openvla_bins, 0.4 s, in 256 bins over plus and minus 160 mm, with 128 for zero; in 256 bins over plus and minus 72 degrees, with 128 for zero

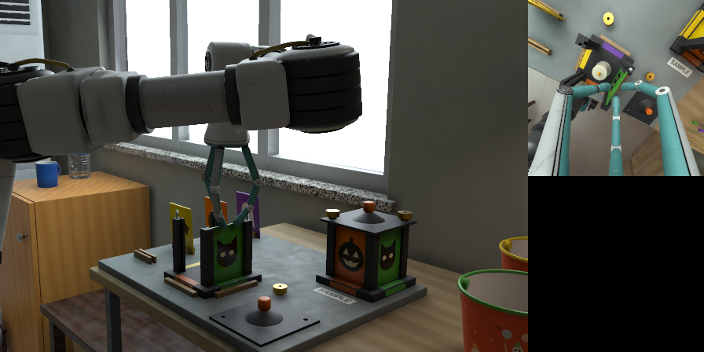R -70 84 1047, -2 98 20, 67 16 -72, 23, tips 0 -18 199, 16 9 199, -16 10 199. Base. Camera 1224, 1 -98 -18

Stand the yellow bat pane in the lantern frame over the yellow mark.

101 106 174 129 84 117 34 128 128 128 128 128 128 128 128 128 128 128 128
